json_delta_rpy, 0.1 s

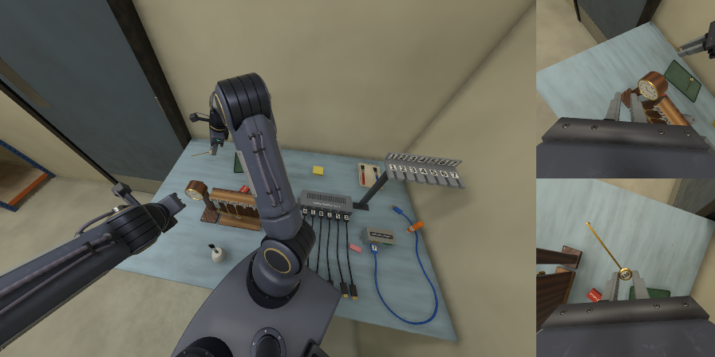R 549 -365 195, 24 26 -94, 78 -63 3, 23. L 404 -86 260, 55 -35 -76, -28 -93 22, 16. Base. Head -53 53. Camera 18 -60 740, 37 -48 -80, -79 -61 0

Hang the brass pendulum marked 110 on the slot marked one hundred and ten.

{"right": {"position": {"x": -0.6, "y": 20.6, "z": 8.6}, "rotation": {"roll": 1.2, "pitch": -0.6, "yaw": -3.4}, "grip": 0.00}, "left": {"position": {"x": 12.9, "y": 6.8, "z": 8.3}, "rotation": {"roll": 0.3, "pitch": 2.0, "yaw": 3.4}}}
